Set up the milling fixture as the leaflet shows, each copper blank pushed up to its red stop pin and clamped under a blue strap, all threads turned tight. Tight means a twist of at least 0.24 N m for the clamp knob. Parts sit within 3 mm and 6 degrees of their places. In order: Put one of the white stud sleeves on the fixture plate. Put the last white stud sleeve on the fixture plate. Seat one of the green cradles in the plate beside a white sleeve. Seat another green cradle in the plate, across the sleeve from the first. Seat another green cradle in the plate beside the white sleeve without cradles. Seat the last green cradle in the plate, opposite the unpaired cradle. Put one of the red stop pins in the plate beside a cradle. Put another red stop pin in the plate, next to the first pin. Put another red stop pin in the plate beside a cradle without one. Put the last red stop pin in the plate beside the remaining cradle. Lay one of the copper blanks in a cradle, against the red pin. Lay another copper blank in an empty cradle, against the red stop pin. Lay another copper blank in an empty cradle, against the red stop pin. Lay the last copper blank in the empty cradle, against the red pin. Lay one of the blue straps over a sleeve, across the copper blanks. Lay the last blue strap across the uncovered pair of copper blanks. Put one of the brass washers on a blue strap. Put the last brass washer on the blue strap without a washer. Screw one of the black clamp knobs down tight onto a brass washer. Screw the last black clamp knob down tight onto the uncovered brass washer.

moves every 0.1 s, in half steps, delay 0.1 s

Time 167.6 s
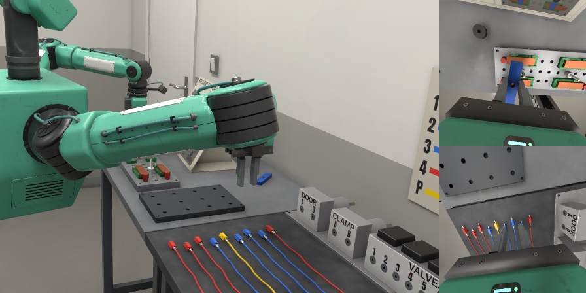C517 R528605522500600500591500541025e517539431 L440609640499600500535501406023e353547673

L505526481
L499522494
L497512499
hold
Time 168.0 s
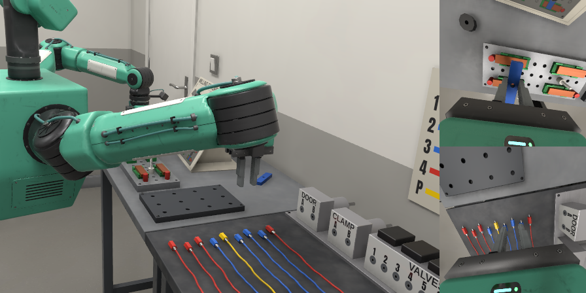C517 R528605522500600500591500541025e516539431 L442614635500600500541500409023e358549674

hold
hold
L498502501500502500500
L498508501
L497510499
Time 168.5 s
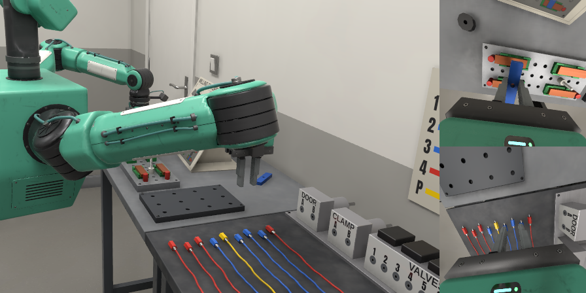C517 R528605522500600500591500541025e516539431 L442615635500600500540500408023e358549674

L497508499
L497508499
L497510499
L497510499
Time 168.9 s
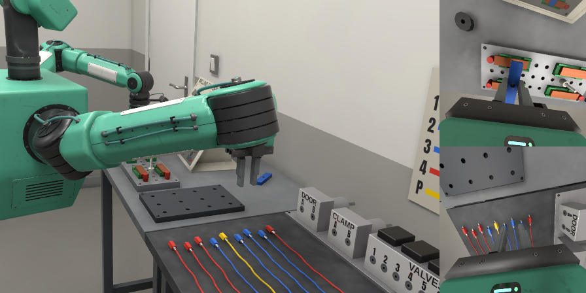C517 R528605522500600500591500541025e516539431 L442617635500600500540500408023e358550674

L499508498
L499508498
L497508499
L497508499
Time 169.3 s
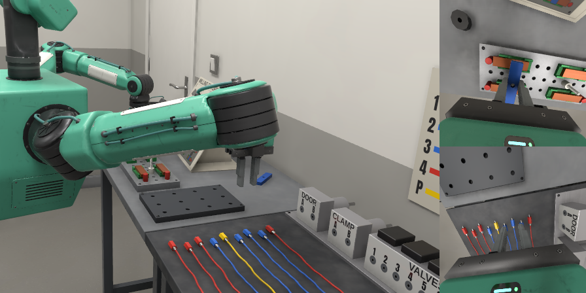C517 R528605522500600500591500541025e516539431 L442620635500600500540500408023e358551674

L497508499
L497508499
L497510499
L497510499
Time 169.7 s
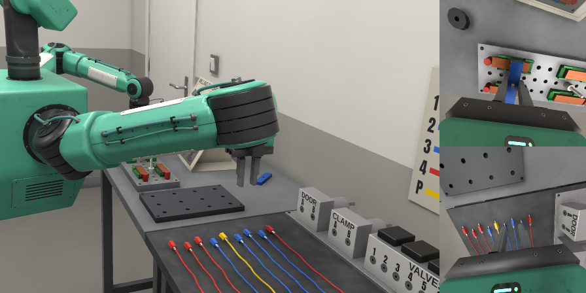C517 R528605522500600500591500541025e516539431 L442622635500600500540500408023e359552675

L497508499
hold
hold
hold
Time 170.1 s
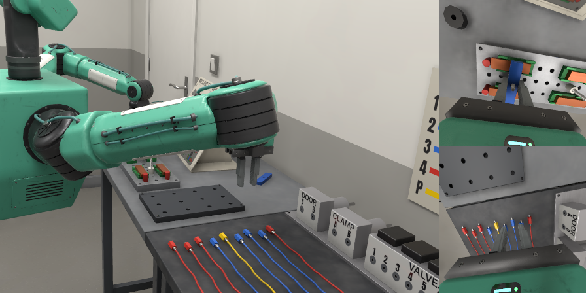C517 R528605522500600500591500541025e516539431 L442624635500600500540500408023e359553675

L499498498500500500513
Le505490498
hold
hold
hold
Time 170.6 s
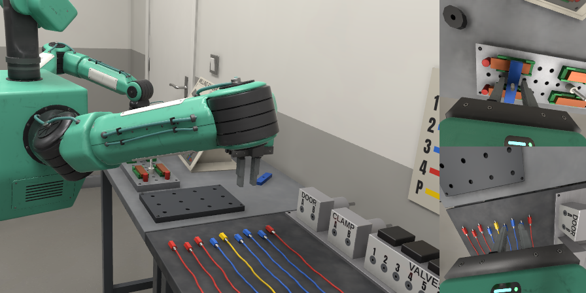C517 R528605522500600500591500541025e516539431 L442624635500600500540500408036e359551674

hold
L497472499
L501444497
L514434483500494500500
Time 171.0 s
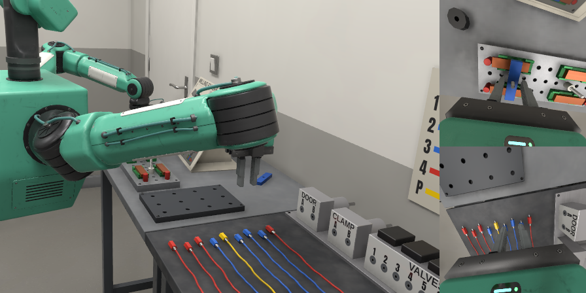C517 R528605522500600500591500541025e516539431 L442620635500600500540500408036e359551674

L531444467500486500540
L554466448500482500540
L569488433500480500540e603472481
L576502423501480502540e615474474
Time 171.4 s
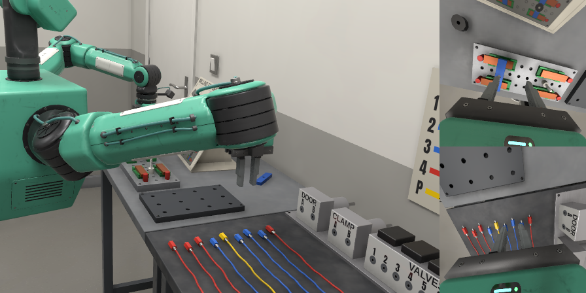C517 R528605522500600500591500541025e516539431 L453610624500600500551500414076e374543671

L576508425500480500500e613482468
L575508428499478498500e605492465
L578508433501478497500e603492457
L585510445501480497500e598500455
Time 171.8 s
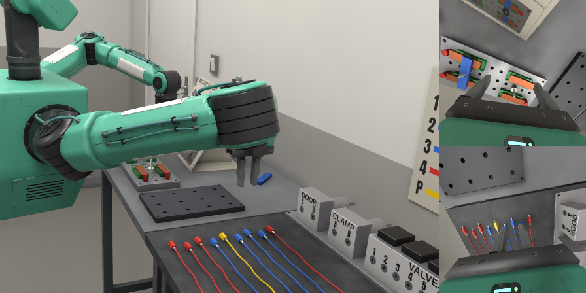C517 R528605522500600500591500541025e516539431 L471612609499600500565501424098e398540663

L593508459499480498500e593508453
L600508478499482498500e584512452
L602508495499484498500e578516453
L602506510499484498500
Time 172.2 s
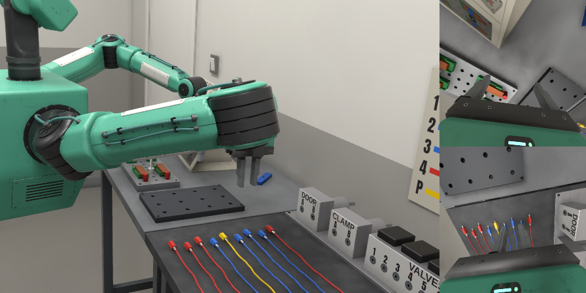C517 R528605522500600500591500541025e516539431 L493615603499600500575501433098e417541653

L602506523501484497500
L600506533501484497500
L600506535501484497500e560526448
L598506536501484497500
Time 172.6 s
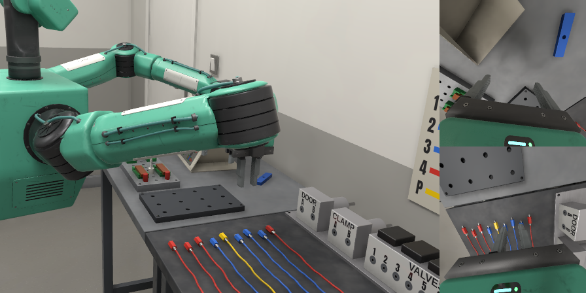C517 R528605522500600500591500541025e516539431 L516616608499600500582501443098e430547643

L598504534501486497500
L596506534501486497500
L591510534501486497500
L568526527502490499500
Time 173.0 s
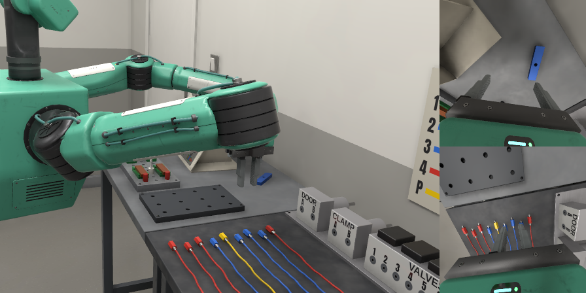C517 R528605522500600500591500541025e516539431 L537618614499600499588500453098e445556626

L543544518
L519544514
L503534512
L495518509
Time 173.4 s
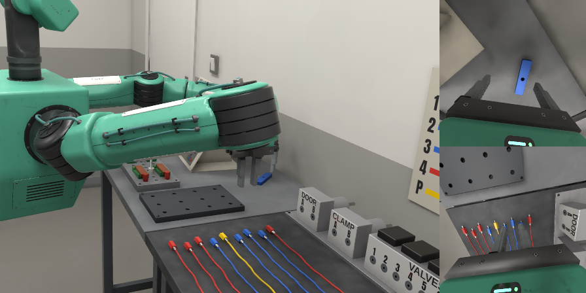C517 R528605522500600500591500541025e516539431 L544627617499600500589501454098e451565616

hold
hold
L496498500
hold
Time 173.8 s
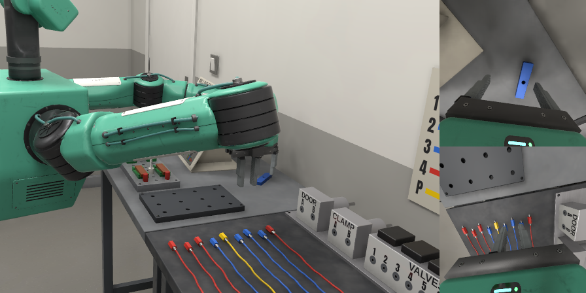C517 R528605522500600500591500541025e516539431 L544628617499600500589501454098e451566616

hold
hold
hold
L494498501
L492498501
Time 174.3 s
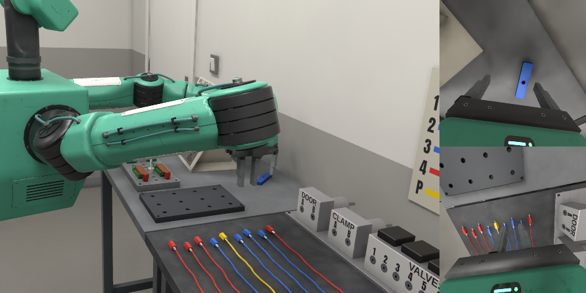C517 R528605522500600500591500541025e516539431 L544628617499600500589501454098e451566616

hold
hold
hold
L493510499e500504496
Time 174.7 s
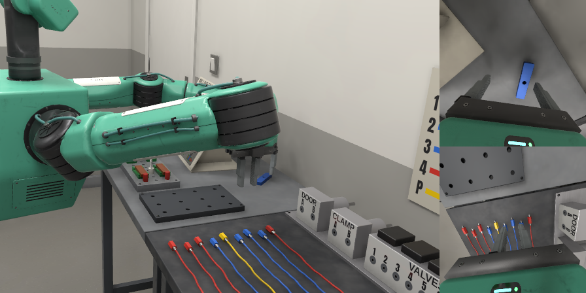C517 R528605522500600500591500541025e516539431 L544628617499600500589501454098e450566617

Re502500504 L490524498e500508500
L492530497
L495526498
L497510499499500498500
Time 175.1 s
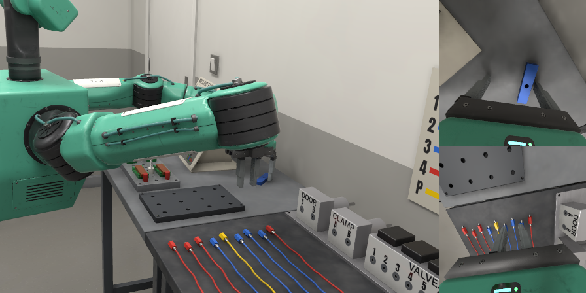C517 R528605522500600500591500541025e516539431 L543634617499600500589501454098e450567618

hold
L494498501
L494498501500500500460
L496498500500500500460
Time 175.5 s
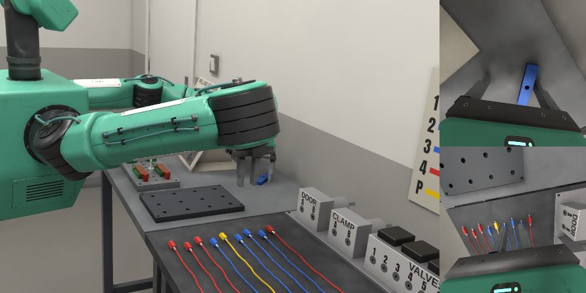C517 R528605522500600500591500541025e516539431 L543635617500600500589500454085e450568619

L496498500500500500460
L496498500500500500460
L496498502500500500467
hold
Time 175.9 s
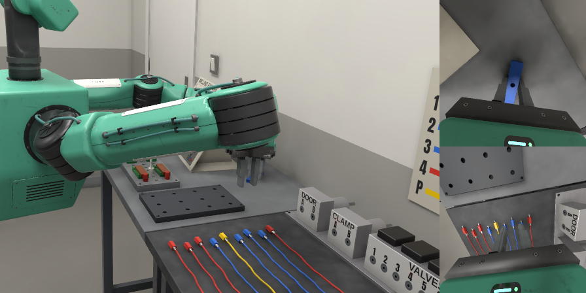C517 R528605522500600500591500541025e516539431 L543635617500600500589500454023e450568618

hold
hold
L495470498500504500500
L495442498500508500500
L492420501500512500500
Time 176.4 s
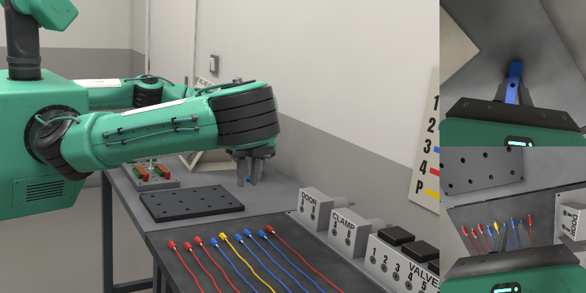C517 R528605522500600500591500541025e516539431 L543631617500600500588500452023e449565619

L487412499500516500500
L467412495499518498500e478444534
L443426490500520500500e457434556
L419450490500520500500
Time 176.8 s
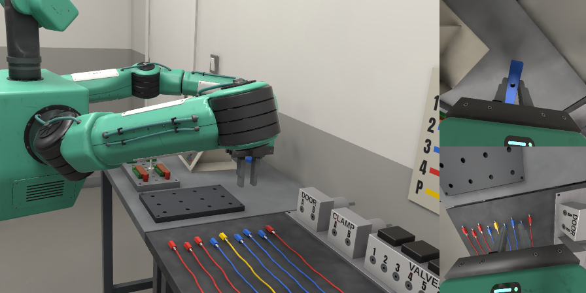C517 R528605522500600500591500541025e516539431 L538613616500600501581500442024e443552627

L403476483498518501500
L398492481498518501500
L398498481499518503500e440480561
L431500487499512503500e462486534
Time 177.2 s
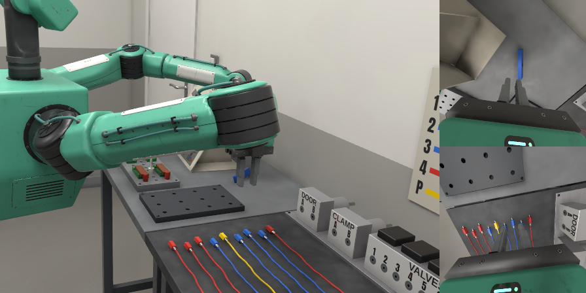C517 R528605522500600500591500541025e516539431 L518608612501600501572500431012e428544644

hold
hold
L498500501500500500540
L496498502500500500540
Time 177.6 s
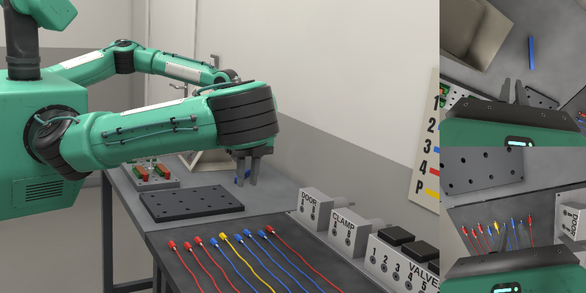C517 R528605522500600500591500541025e516539431 L513608611500600501569500428012e426543645

L494496501498500501540
L496498500498500501522
hold
hold
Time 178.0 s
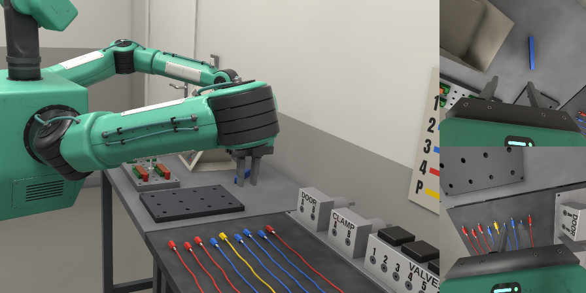C517 R528605522500600500591500541025e516539431 L513608611500600500569500428064e426543645

L497498499
hold
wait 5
L500498500
hold
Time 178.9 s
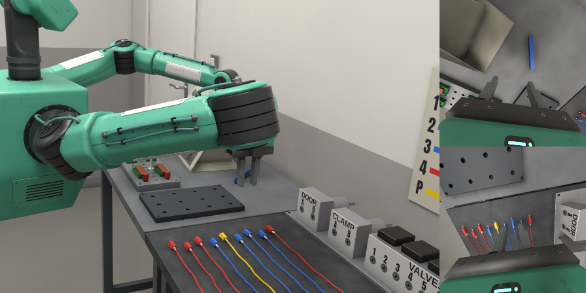C517 R528605522500600500591500541025e516539431 L513608611500600500569500428064e426543645

hold
hold
L522512501500488500486
L553528501500474500500
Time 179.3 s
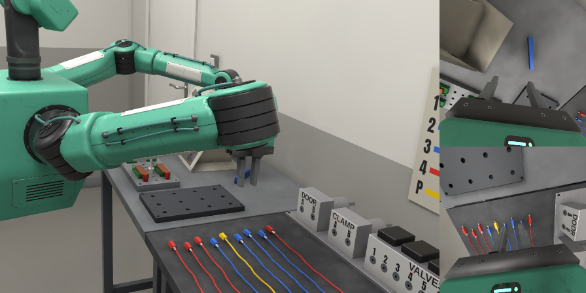C517 R528605522500600500591500541025e516539431 L513608611500600500569500428064e426543645

L574540498500466500500
L581544500500462500500
L572548501501470497500
L555548500501482497500e548544440
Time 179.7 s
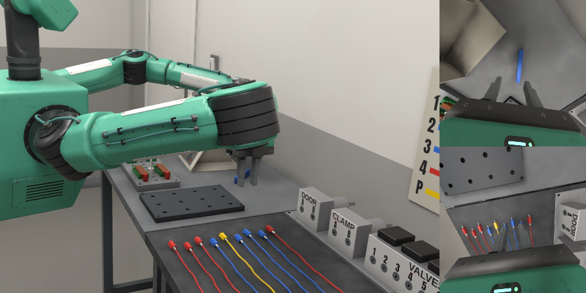C517 R529606522500600500591500541025e516539431 L530618611499600499586501449050e441554631

L527542501
L507532501
L497516503
L496504502
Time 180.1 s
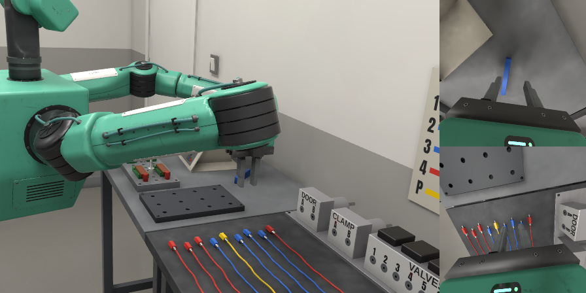C517 R528605522500600500591500541025e516539431 L536626611500600500588500453050e445559627

hold
hold
hold
L494508501
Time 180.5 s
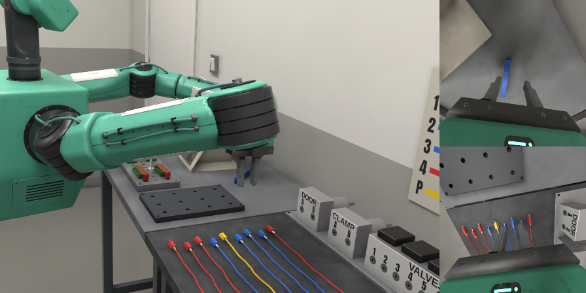C517 R528605522500600500591500541025e516539431 L536627611500600500588500453050e445559627

L491518500
L491522500
L496518500
L499512498
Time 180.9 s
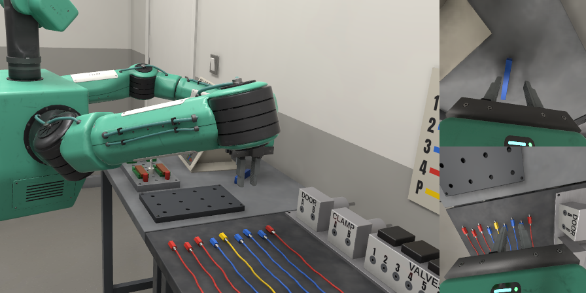C517 R528605522500600500591500541025e516539431 L535630611500600500588500453050e444561628

L503506497
L505500496
L505496496
L505492496
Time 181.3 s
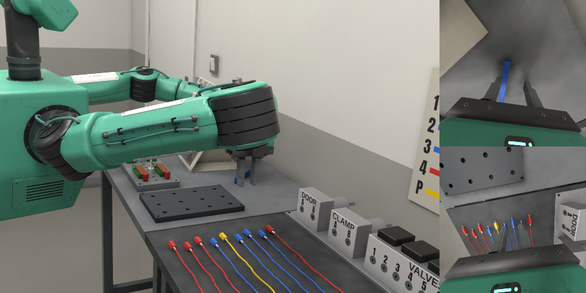C517 R528605522500600500591500541025e516539431 L537632610500600500588500453050e446562626

L505490496
L505490496
L505490496
L503492497
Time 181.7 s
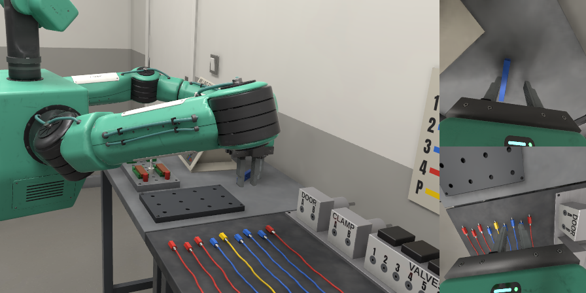C517 R528605522500600500591500541025e516539431 L538631609500600500588500453050e447562624

L501492497
L496492502
L489490505
L484492507
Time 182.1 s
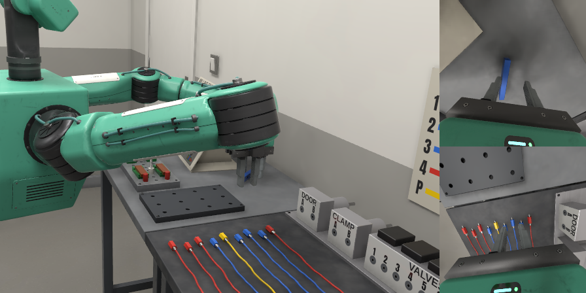C517 R528605522500600500591500541025e516539431 L539629609500600500588500453050e447562624

L482494508
L485496506
hold
hold
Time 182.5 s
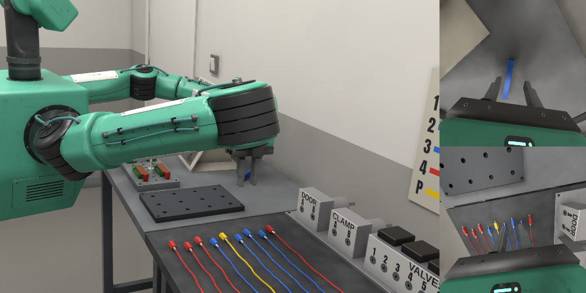C517 R528605522500600500591500541025e516539431 L536629610500600500588500453050e445561627

hold
L489502505500500500486e500496500
L482506508e495496509
L484510509
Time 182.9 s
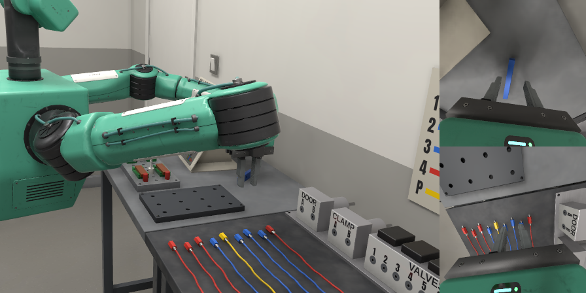C517 R528605522500600500591500541025e516539431 L535629611500600500588500453037e444559629

L489514505
hold
hold
L497498499500500500464
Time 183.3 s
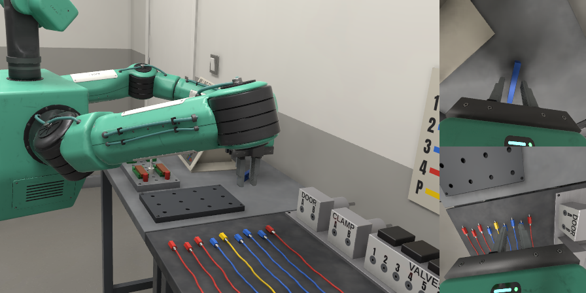C517 R528605522500600500591500541025e516539431 L534632612500600500588500453036e443560630

hold
L496498502
hold
hold
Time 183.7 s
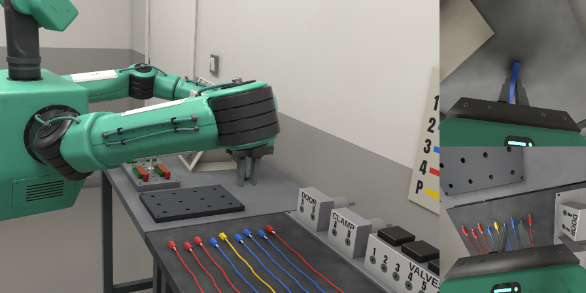C517 R528605522500600500591500541025e516539431 L534632612500600500588500453012e443560629

hold
L490478498502502499500
L482462495504506500500
L468466492509512505500
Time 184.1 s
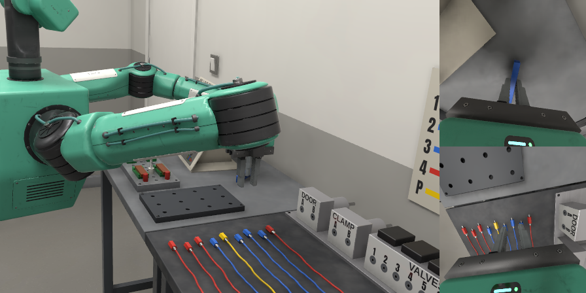C517 R528605522500600500591500541025e516539431 L532628611500600502587501451012e442557631

L455482487516520511500
L451490487517524514500
L451492487517524514500e502476490
L451494487517524514500e502478490
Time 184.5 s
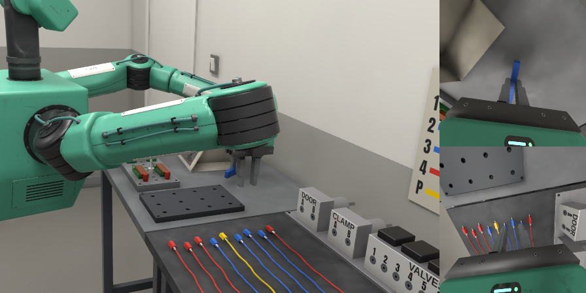C517 R528605522500600500591500541025e516539431 L524625609493599513579513440012e441553631

L450494485516524517500e501480488
L452496486516524517500
L456498489519522518500
L459500492520518520500
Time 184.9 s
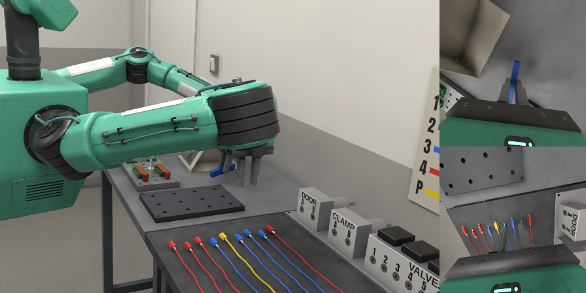C517 R528605522500600500591500541025e516539431 L513625606484594530562533429012e441547629

L464500492522514521500
L466500493524512520500
L466500493522512521500
L465502496520512522500e519500463
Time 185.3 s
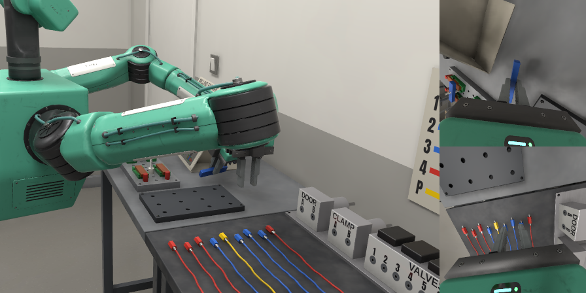C517 R528605522500600500591500541025e516539431 L506626604474584547548554431012e445546622

L468506497520510520500e520500461
L476514495515508515500e518512470
L485520496508504508500
hold
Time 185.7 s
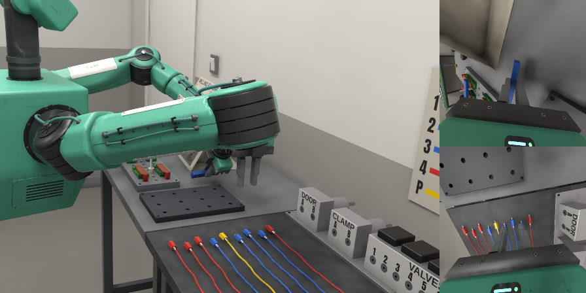C517 R528605522500600500591500541025e516539431 L501629603468575558537566435012e448547617

L496502500500500500500
hold
hold
hold
L498502501
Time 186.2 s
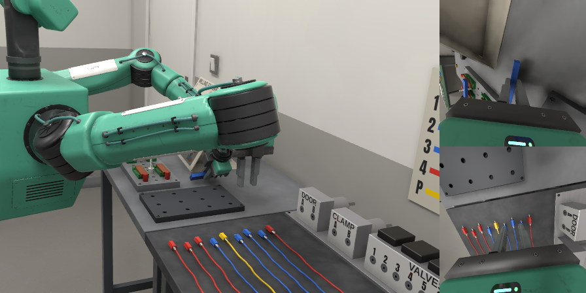C517 R528605522500600500591500541025e516539431 L501629603468575558537566435012e448547617

L498506501
L496508502
L496506500
L497502499
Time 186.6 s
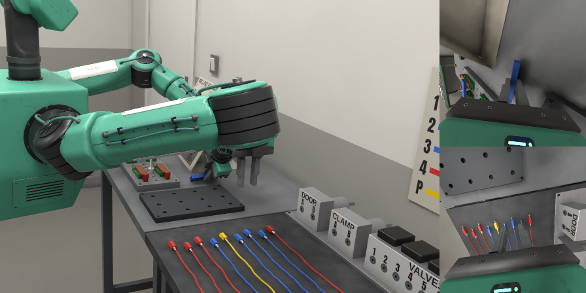C517 R528605522500600500591500541025e516539431 L501631603468575557537566435012e448548617

hold
hold
L496498502500500500510
L496498502500500500506
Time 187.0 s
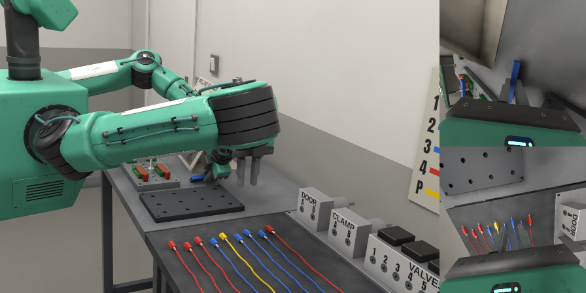C517 R528605522500600500591500541025e516539431 L501631603468575557537566435012e448549617

hold
hold
hold
L498494496
